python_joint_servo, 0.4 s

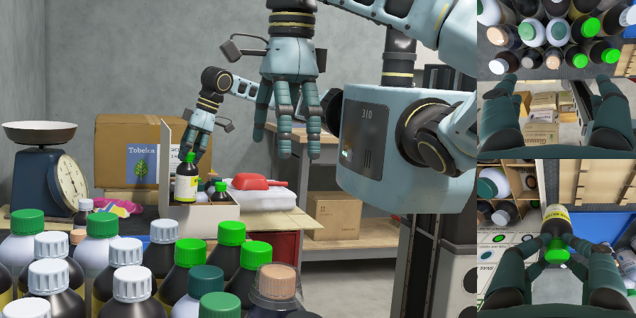R joints 127 96 -113 123 87 -87 -65, 419 -395 988, 31 2 -95, -4 100 1, 12, tips 19 -14 130, 19 15 130, -19 14 130, -19 -13 130. L joints 144 66 -111 111 -59 110 -44, 371 288 1137, 0 0 -100, 0 -100 0, 112, tips 19 66 131, 19 -66 131, -19 -66 131, -19 66 131. Torso joints 650. Base. Camera 570 913 1226, -21 -96 -18, -98 21 6
right.servo_j([2.209, 1.678, -1.976, 2.143, 1.511, -1.510, -1.136])
right.gripper.move(0.012)
right.move_thumb(0.019, -0.014, 0.130)
right.move_index(0.019, 0.015, 0.130)
right.move_middle(-0.019, 0.014, 0.130)
right.move_ring(-0.019, -0.013, 0.130)
left.servo_j([2.516, 1.152, -1.934, 1.935, -1.034, 1.913, -0.762])
left.gripper.move(0.112)
left.move_thumb(0.019, 0.066, 0.131)
left.move_index(0.019, -0.066, 0.131)
left.move_middle(-0.019, -0.066, 0.131)
left.move_ring(-0.019, 0.066, 0.131)
torso.move(0.650)
base.move(0.000, 0.000, 0.000)

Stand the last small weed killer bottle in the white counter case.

right.servo_j([2.166, 1.741, -1.944, 1.949, 1.506, -1.503, -1.390])
right.gripper.move(0.000)
right.move_thumb(0.018, -0.006, 0.127)
right.move_index(0.019, 0.001, 0.124)
right.move_middle(-0.019, 0.000, 0.124)
right.move_ring(-0.019, 0.001, 0.124)
left.servo_j([2.516, 1.152, -1.934, 1.936, -1.035, 1.913, -0.762])
